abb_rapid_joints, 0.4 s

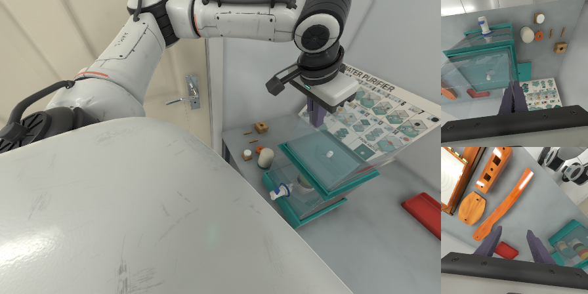R joints 111 64 -100 110 96 -85 29, 469 -297 258, 20 6 -98, -28 96 0, 67. L joints 110 51 -97 115 82 -75 52, 524 186 289, 48 -10 -87, 23 97 1, 3. Torso joints 383. Base. Head 54 49. Camera 116 64 569, 38 53 -75, 81 -58 0
T_ROB_R: MoveAbsJ [110.9,64.4,-99.8,110.0,95.8,-84.6,29.2], vmax, fine, tool0;
T_ROB_R: g_MoveTo 67.5;
T_ROB_L: MoveAbsJ [109.7,51.3,-96.8,114.9,81.6,-74.6,52.2], vmax, fine, tool0;
T_ROB_L: g_MoveTo 2.8;
Set_torso [383.0];
Set_base [0.0,0.0,0.0];
Set_head [54.4,48.9];

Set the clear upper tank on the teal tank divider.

T_ROB_L: MoveAbsJ [108.4,53.1,-96.9,116.0,80.7,-72.9,52.3], vmax, fine, tool0;
T_ROB_L: g_MoveTo 0.3;
Set_base [0.0,-0.1,0.0];
